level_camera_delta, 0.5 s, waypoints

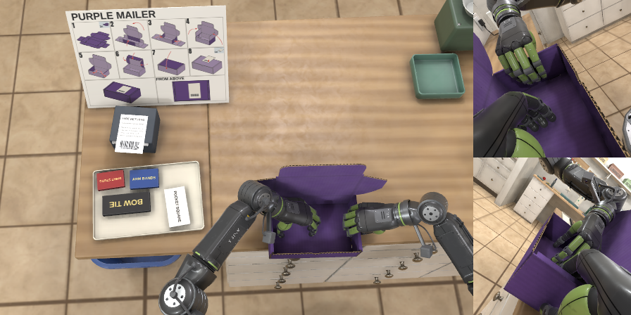R 318 1359 324, -32 95 -3, -95 -32 -3, 7, tips 15 34 123, 21 56 124, 4 56 123, -12 60 121, -28 59 110. L 166 1367 325, 6 97 -23, -99 4 -12, 62, tips 15 -8 124, 21 -85 126, 4 -85 125, -13 -86 121, -28 -88 109. Base. Camera 2286, 0 93 37, 100 0 0

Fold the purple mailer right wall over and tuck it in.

R496513499500500506493t502508498i500501501m500500500r500500499l501497499 L499514498499501500497t495495500i500500500m500496501r500500500 B500500500
